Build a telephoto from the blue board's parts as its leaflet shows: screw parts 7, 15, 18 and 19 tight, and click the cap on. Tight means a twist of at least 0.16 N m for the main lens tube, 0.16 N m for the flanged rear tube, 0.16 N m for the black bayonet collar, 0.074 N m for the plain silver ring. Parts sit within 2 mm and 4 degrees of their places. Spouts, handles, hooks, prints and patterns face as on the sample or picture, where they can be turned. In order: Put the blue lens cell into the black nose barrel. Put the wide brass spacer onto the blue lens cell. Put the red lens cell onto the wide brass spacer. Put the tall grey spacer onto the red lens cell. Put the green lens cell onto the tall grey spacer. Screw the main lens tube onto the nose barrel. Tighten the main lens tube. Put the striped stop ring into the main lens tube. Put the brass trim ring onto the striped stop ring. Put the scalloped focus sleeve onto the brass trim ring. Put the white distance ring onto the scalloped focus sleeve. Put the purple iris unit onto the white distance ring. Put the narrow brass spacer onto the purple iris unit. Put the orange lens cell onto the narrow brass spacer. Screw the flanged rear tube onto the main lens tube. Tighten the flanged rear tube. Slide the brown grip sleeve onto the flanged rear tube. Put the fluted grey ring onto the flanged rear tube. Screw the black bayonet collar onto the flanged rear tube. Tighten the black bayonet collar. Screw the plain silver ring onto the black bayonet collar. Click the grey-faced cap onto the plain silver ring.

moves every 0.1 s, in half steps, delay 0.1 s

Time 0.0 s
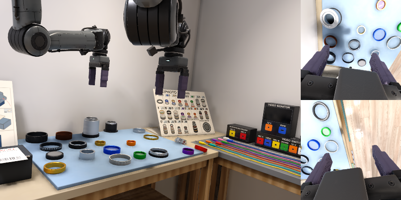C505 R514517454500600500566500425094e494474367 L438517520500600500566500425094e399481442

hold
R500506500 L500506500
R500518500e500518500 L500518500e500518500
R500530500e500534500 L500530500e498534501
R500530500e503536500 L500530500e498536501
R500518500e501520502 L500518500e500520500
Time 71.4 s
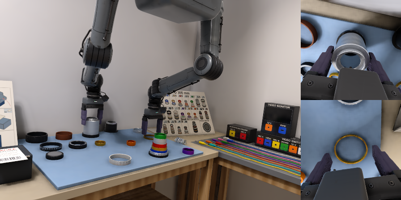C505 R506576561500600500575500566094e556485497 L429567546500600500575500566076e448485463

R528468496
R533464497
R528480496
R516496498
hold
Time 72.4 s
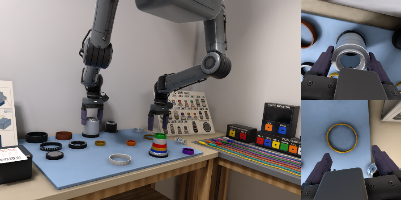C505 R512568560500600500575500566094e563484494 L429567546500600500575500566076e448485463

R485470504
R474486505
R468522507
R472558506
R482560499
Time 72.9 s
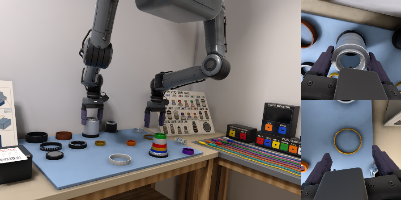C505 R506571562500600500575500566094e559486498 L429567546500600500575500566076e448485463

R493544498
R500522500e481500495
hold
R500500500
hold
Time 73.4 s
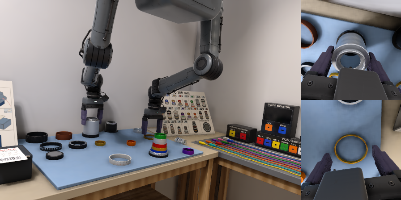C505 R505577561500600500575500566094e555486498 L429567546500600500575500566076e448486463

hold
R507490499
R516480498
R528470496
R532464496
R528478496
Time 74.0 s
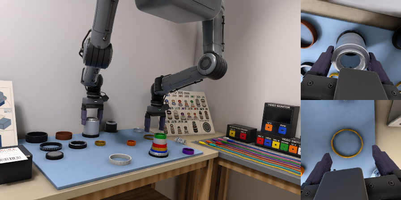C505 R511570561500600500575500566094e560484495 L429567546500600500575500567076e448486463

R516496498
R506502498
hold
hold
hold
R498484501
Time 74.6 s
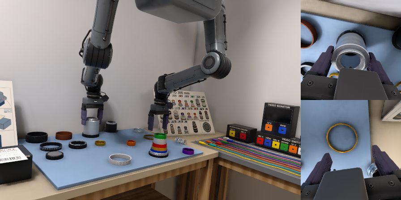C505 R513570560500600500575500566094e561484493 L429567546500600500575500566076e448486463

R494468502
R484468502
R472484504
R469522506
R472558506
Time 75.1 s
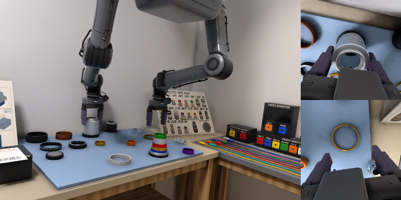C505 R509565561500600500575500566094e562485498 L429567546500600500575500567076e448486463

R482562499500498500500
R492544499
R500522500
hold
hold
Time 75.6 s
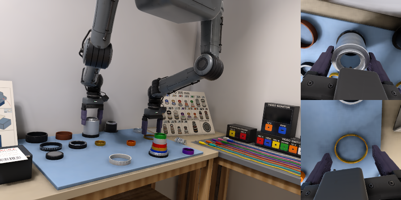C505 R505577562500600500574500567094e555486498 L429567546500600500575500567076e448486463

R500500500
R502500499
R507490499
R516480498
R526470498
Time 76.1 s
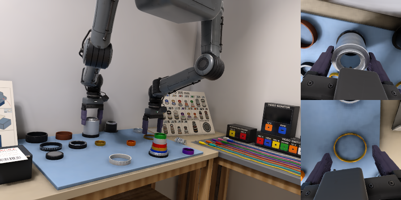C505 R507574561500600500574500567094e557485497 L429567546500600500575500566076e448486463

R532464496
R528478496
R516496498
R507502499
hold
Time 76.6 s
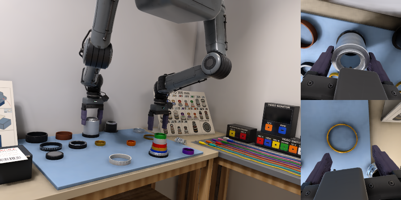C505 R513570560500600500574500567094e562484494 L429567546500600500575500566076e448486463

hold
hold
R497484500
R493468501
R482468503
R472484504
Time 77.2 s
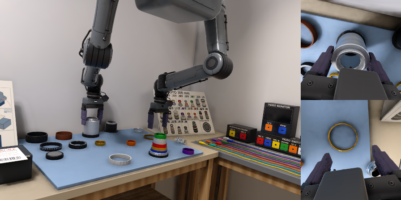C505 R512565560500600500574500567094e565484497 L429567546500600500575500567076e448486463

R469522506
R474558505
R483562501
R493544501e464498493
R500522500
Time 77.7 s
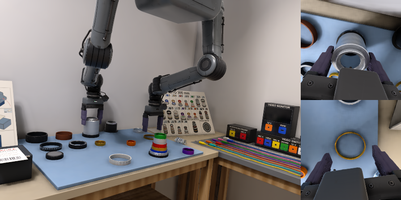C505 R506575562500600500574500567094e555486498 L429567546500600500575500567076e448485463

R499506498
hold
R500500500
R503498500
R507490499
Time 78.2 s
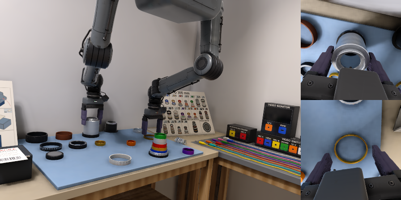C505 R505576561500600500574500567094e555486498 L429567546500600500575500566076e448485463

R516480498
R525470496
R532466496
R528478496
R516494498
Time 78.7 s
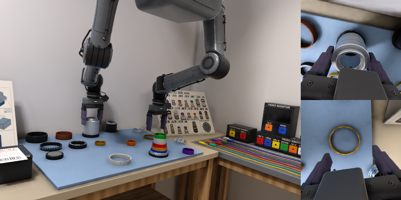C505 R512570561500600500574500567094e561484494 L429567546500600500575500566076e448485463

R506502498
R502502499
hold
hold
R498484501
R493468501
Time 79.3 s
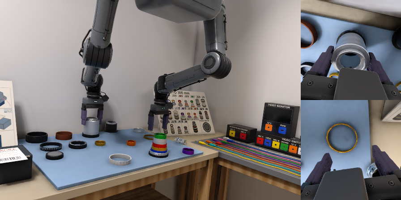C505 R513569560500600500574500567094e562484494 L429567546500600500575500566076e448485463

R484468502
R474484505
R469522506
R472558504
R482562499
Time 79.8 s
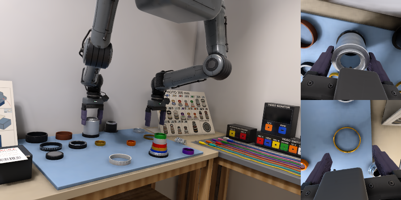C505 R507568561500600500574500567094e559485498 L429567546500600500575500567076e448485463

R493544501
R498522501
hold
hold
R502500499
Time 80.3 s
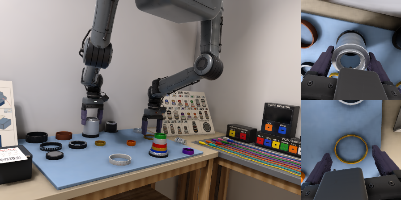C505 R505576562500600500574500567094e555486498 L429567546500600500575500566076e448485463

hold
hold
R507490499
R516480498
R528470496
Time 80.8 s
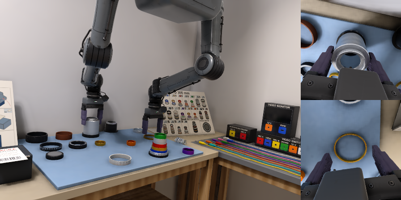C505 R507574561500600500574500567094e557485497 L429567546500600500575500567076e448485463

R533464497
R528478496
R516496498500502500500
hold
hold
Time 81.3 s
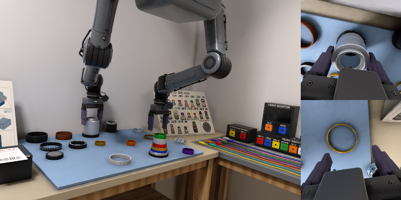C505 R513570560500600500575500566094e562484494 L429567546500600500575500566076e448485463

R500500500
hold
R500498500
R499484498
R494470499
R482470503
R474484505
R469522506
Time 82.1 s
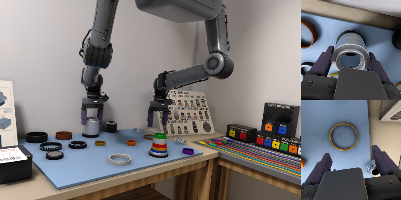C505 R510564561500600500575500566094e565485498 L429567546500600500575500566076e448485463

R472558504
R482562499
R493544501
R498522501
R500506500
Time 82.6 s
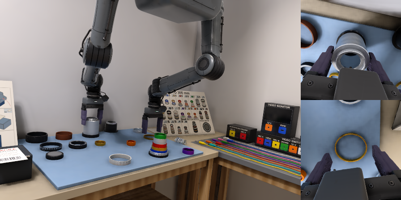C505 R505576561500600500575500566094e555486498 L429567546500600500575500566076e448485463

hold
hold
R507490499
R516480498
R528468496e522494483
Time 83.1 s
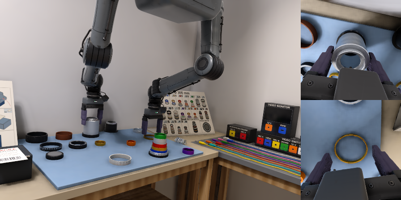C505 R506575561500600500575500566094e557485497 L429567546500600500575500566076e448485463

R533464497
R528478496
R518496497
hold
hold
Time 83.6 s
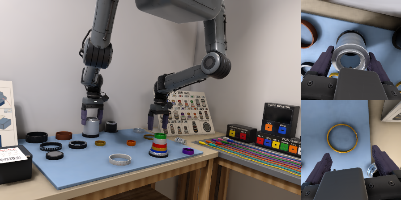C505 R513570560500600500575500566094e561484493 L429567546500600500575500566076e448486463

R501500502
hold
R500498500
R497484500
R494470499
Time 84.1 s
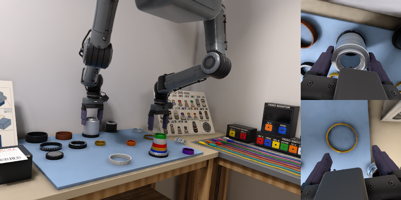C505 R513569560500600500575500566094e562484494 L429567546500600500575500566076e448486463

R482470503
R474484505
R469522506
R474558505
R482562499
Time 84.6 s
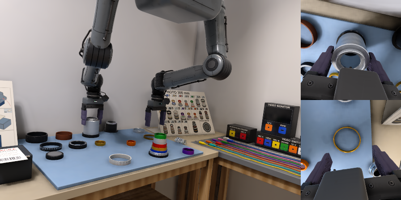C505 R507569561500600500575500566094e559486498 L429567546500600500575500566076e448486463

R493544501
R500522500
R500506500
hold
hold
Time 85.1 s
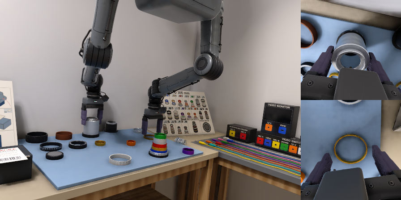C505 R505577561500600500575500566094e555486498 L429567546500600500575500566076e448486463

R507490499
R516480498
R528468496
R532464496
R528478496
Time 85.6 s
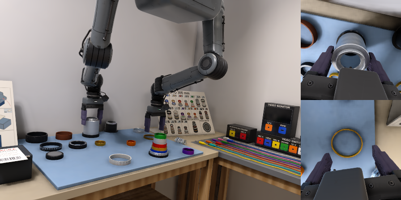C505 R511570561500600500575500566094e561484495 L429567546500600500575500567076e448485463

R516496498
R507502499
hold
hold
hold
R497484500
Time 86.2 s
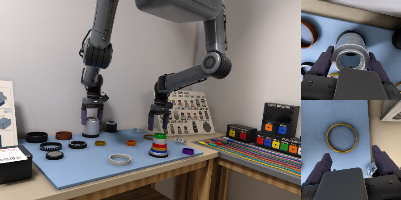C505 R513570560500600500575500566094e562484494 L429567546500600500575500566076e448486463

R493468501
R484468502
R472484504
R468522507
R472558506
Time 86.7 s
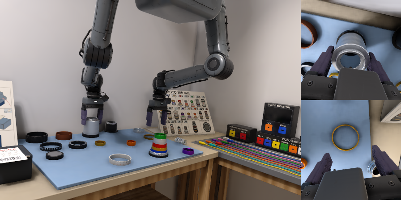C505 R509565561500600500575500566094e563485498 L429567546500600500575500567076e448486463

R483562501
R493544498
R499522498
hold
R501500502
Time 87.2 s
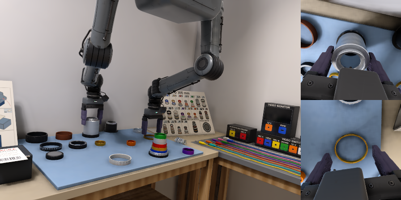C505 R505577561500600500575500566094e555486498 L429567546500600500575500567076e448486463

hold
hold
hold
R507490499
R516480498
R528470496
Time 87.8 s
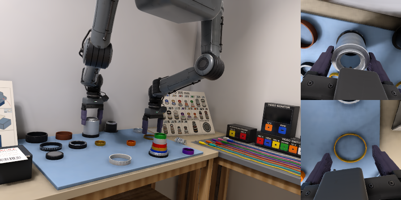C505 R507574561500600500575500566094e557485497 L429567546500600500575500566076e448486463

R532464496
R526478495
R516496498
hold
R502500499
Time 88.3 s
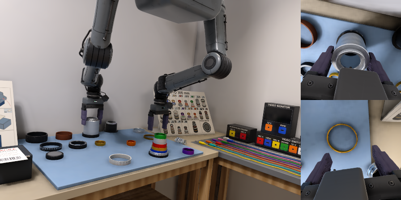C505 R513570560500600500575500566094e562484494 L429567546500600500575500566076e448486463

hold
hold
R498484501
R493468501
R482470503
R472486504
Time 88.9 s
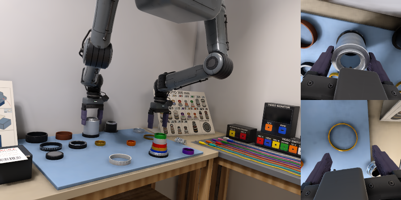C505 R512565560500600500575500566094e565484496 L429567546500600500575500566076e448486463

R469522506
R474558505e443506498
R481562502e445502492
R492544499e466500496
R500522500
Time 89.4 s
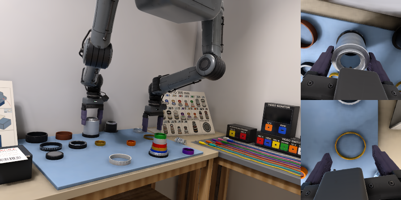C505 R505575561500600500575500566094e555486498 L429567546500600500575500566076e448485463

hold
hold
hold
R507490499
R516480498
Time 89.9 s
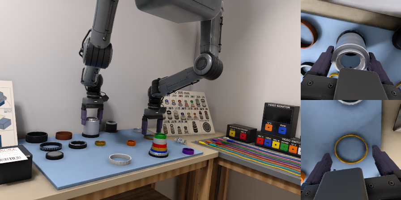C505 R506576561500600500575500566094e555486497 L429567546500600500575500566076e448485463

R528468496
R533464497
R528478496
R516496498
hold
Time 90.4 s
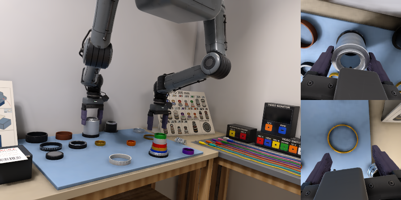C505 R512570561500600500575500566094e561484494 L429567546500600500575500566076e448485463

hold
hold
R499484498
R494468499
R484468502
R474484505
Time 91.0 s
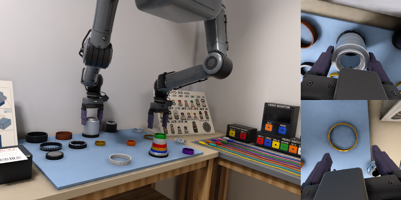C505 R512565560500600500575500566094e565484496 L429567546500600500575500566076e448485463

R469524506
R472558506
R483560501
R493544501
R499522498
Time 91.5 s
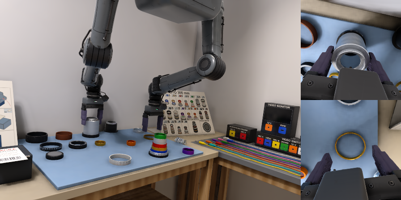C505 R505575562500600500575500566094e555486498 L429567546500600500575500567076e448485463

R500506500
hold
hold
R507490499
R516480498
